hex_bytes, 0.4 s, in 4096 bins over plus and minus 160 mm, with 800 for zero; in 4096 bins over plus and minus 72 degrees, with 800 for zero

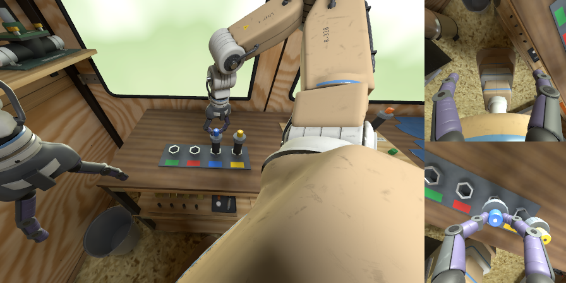R 18 388 442, -4 99 13, 94 -1 33, 17, tips 0 -17 145, 0 16 146. L -253 288 115, 0 100 0, 62 0 79, 126, tips 0 75 146, 0 -74 147. Base. Head -52 45. Camera 540, 0 71 70, 100 0 0

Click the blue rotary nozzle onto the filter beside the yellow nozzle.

800800800800800800D4280069D8988009F8907800800800800800800000800800800800800800800800800800800
